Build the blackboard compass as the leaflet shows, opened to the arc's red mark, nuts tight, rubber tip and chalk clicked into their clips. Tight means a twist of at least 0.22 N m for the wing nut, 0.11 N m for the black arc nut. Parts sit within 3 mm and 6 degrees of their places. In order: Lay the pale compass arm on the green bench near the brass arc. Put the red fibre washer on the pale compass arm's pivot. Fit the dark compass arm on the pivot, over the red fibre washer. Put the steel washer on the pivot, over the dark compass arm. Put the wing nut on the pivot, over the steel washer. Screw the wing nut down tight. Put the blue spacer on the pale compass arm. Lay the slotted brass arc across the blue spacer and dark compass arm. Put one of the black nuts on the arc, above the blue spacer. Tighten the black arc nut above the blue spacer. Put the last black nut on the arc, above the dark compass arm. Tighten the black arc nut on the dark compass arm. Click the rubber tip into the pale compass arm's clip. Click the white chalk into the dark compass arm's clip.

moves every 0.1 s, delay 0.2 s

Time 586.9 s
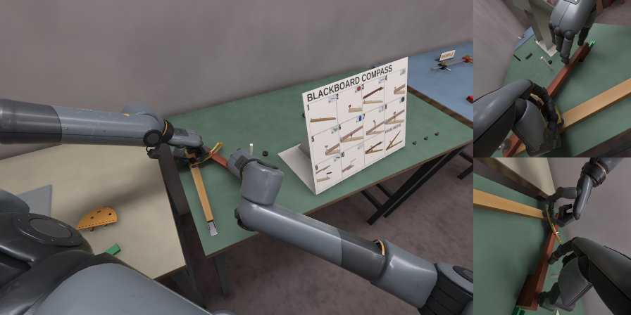C549 R507631349534584542431492572035t517511623i527582625m506544575r487540567e582598262 L464636364498600501407499464005t517470607i525442609m506455564r486457557e391544301 E525549

L502501500499543500500
L502501500499549501500
Rt508501500 L502501500499551501500
L501501499500551501500e527525526
L500501499500551501500
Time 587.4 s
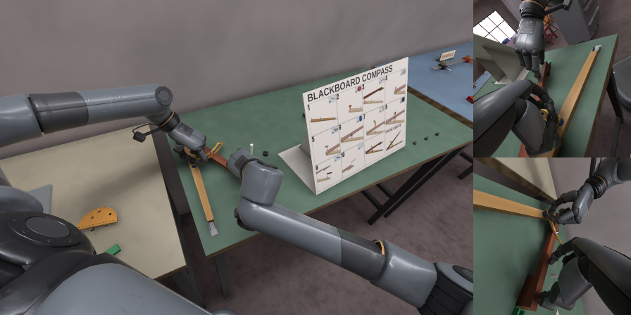C549 R507631349534584542431492572035t517511624i527582625m506544575r487540567e582598262 L465636364499600501405499531005t517470607i525442609m506455564r486457557e396556308 E525549

L499501499500551501500
L499501499499550501500
L499501500500544501500e524507516
L499501500500533502500
L499501500500521502500t501496498i499505497
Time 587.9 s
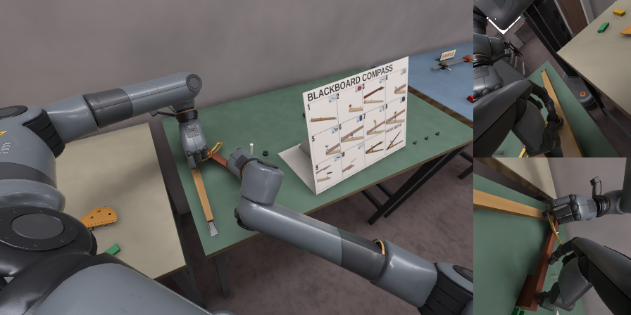C549 R507631348534584542431492572035t517511624i527582625m506544575r487540567e582598262 L466636362501600501477500597005t516470607i525442609m506455564r486457557e412567321 E525549

L500501501500510501500t500499500i500501500
Ri500501500 Lt500501500i500499500
Lt500502500i500499500
Lt500502499i500499499
Lt500503500i500498500
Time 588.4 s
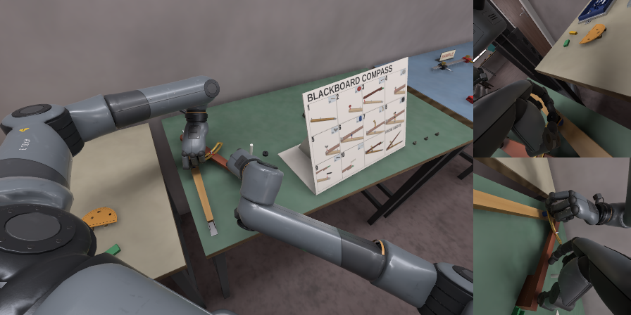C549 R507632349534584542431492572035t517511623i527582625m506544575r487540567e582598262 L466636362500600501503499600008t516472607i525440609m506455564r486457557e415568322 E525549

Lt500507501i501491500m500501503r500501503
Lt501506500i501492500m500500506r500502506
Lt501502500m500500506r500502507
Lt501498500m500500506r500501506
L500501502500495500500m500501505r500500504
L500499502500483500500m500501504
